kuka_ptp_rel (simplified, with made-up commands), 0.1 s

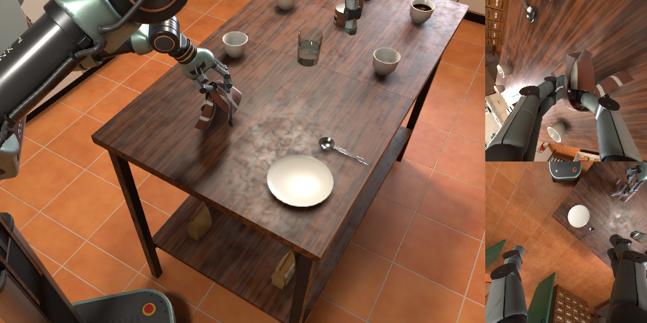R joints 111 -20 6 8 -115 -68, 623 -14 592, 0 0 -100, 0 100 0, 126, tips 0 -75 146, 12 74 147, -12 74 147. L joints -9 25 115 17 -71 13, 498 335 153, 56 3 -83, -83 -2 -56, 1, tips 0 12 146, 12 -5 148, -12 -6 148. Torso joints 941. Camera 357 -608 951, 13 64 -76, 98 -21 -1

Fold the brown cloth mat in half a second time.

R: PTP_REL {A1 0.13, A2 0.01, A3 -0.25, A4 0.04, A5 0.12, A6 -0.02}
L: PTP_REL {A1 0.17, A2 -2.95, A3 -0.19, A4 -3.57, A5 0.12, A6 0.81}
L: GRIP(0.0)
